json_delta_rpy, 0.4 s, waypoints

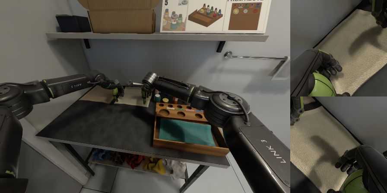R 629 94 45, 0 5 -100, 98 21 2, 46, tips 15 16 124, 21 77 125, 4 77 125, -13 77 121, -28 79 109. L 629 269 43, 0 -7 -100, -97 24 -2, 46, tips 15 -16 124, 21 -77 125, 4 -77 125, -13 -78 121, -28 -79 109. Base. Head 8 35. Camera 110 14 444, 81 11 -58, 14 -99 0

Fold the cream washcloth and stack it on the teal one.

{"right": {"position": {"x": 0.6, "y": -1.6, "z": -0.7}, "thumb": {"thumb_x": 0.1, "thumb_y": -0.2, "thumb_z": 0.0}, "index": {"index_x": -0.1, "index_y": -0.7, "index_z": 0.0}, "ring": {"ring_x": 0.0, "ring_y": 0.2, "ring_z": 0.0}, "little": {"little_x": -0.1, "little_y": 0.1, "little_z": 0.0}}, "left": {"position": {"x": 0.8, "y": -3.1, "z": -0.6}, "rotation": {"roll": 0.0, "pitch": 0.1, "yaw": 0.0}, "thumb": {"thumb_x": 0.1, "thumb_y": -0.4, "thumb_z": 0.0}, "index": {"index_x": -0.1, "index_y": 0.7, "index_z": 0.0}, "middle": {"middle_x": 0.1, "middle_y": 0.8, "middle_z": -0.1}, "ring": {"ring_x": 0.0, "ring_y": -0.2, "ring_z": 0.0}, "little": {"little_x": 0.1, "little_y": 0.6, "little_z": 0.0}}, "base": {"forward": -0.1, "left": -0.1, "turn_left": 0.0}, "head": {"pan": -0.1, "tilt": 0.1}}
